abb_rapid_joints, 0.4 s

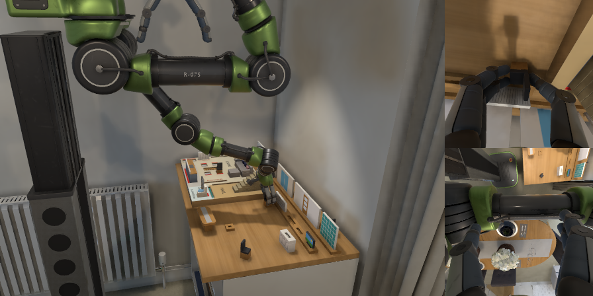R joints 5 80 131 3 109 -3, 243 -240 1590, 0 0 -100, 100 0 0, 126, tips 0 -75 146, 12 74 147, -12 74 147. L joints -14 32 43 -41 -82 -61, 655 159 884, 17 1 -98, -5 100 0, 27, tips 0 22 146, 12 -23 147, -12 -21 147. Torso joints 785. Base. Camera 169 -1037 1636, 21 90 -37, 97 -23 1
T_ROB_R: MoveAbsJ [4.6,80.5,131.2,3.1,108.5,-2.5], vmax, fine, tool0;
T_ROB_R: g_MoveTo 126.1;
T_ROB_R: Set_thumb [0.0,-74.8,145.6];
T_ROB_R: Set_index [11.5,73.6,146.7];
T_ROB_R: Set_middle [-11.5,73.6,146.7];
T_ROB_L: MoveAbsJ [-14.1,32.2,42.9,-41.3,-82.1,-60.6], vmax, fine, tool0;
T_ROB_L: g_MoveTo 27.0;
T_ROB_L: Set_thumb [0.0,22.1,145.9];
T_ROB_L: Set_index [11.5,-22.6,146.7];
T_ROB_L: Set_middle [-11.5,-21.3,147.1];
Set_torso [785.3];
Set_base [0.0,0.0,0.0];

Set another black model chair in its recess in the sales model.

T_ROB_L: MoveAbsJ [-14.1,32.1,43.0,-41.3,-82.1,-60.6], vmax, fine, tool0;
T_ROB_L: g_MoveTo 9.5;
T_ROB_L: Set_thumb [0.0,6.6,139.9];
T_ROB_L: Set_index [11.5,-11.5,143.0];
T_ROB_L: Set_middle [-11.5,-9.4,143.1];
Set_base [0.0,0.1,0.0];
